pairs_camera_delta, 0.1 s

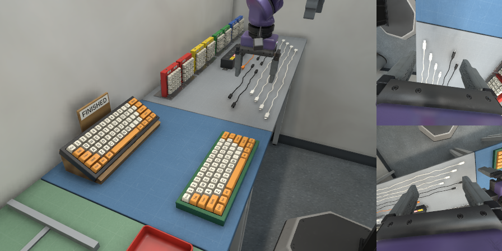R 377 -343 819, 0 83 56, -54 47 -70, 94. L 203 -156 832, 3 77 63, -90 -25 36, 94. Camera 1320, 0 -83 -56

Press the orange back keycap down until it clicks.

done
